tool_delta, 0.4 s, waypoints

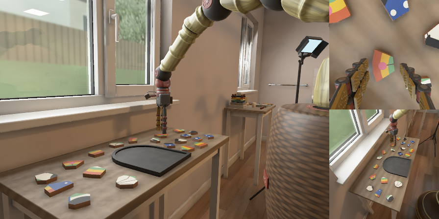R -6 242 1101, 1 100 0, 25 0 -97, 61. Camera 289, 0 13 99, 100 -2 0

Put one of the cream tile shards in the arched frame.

R502497518501500499480
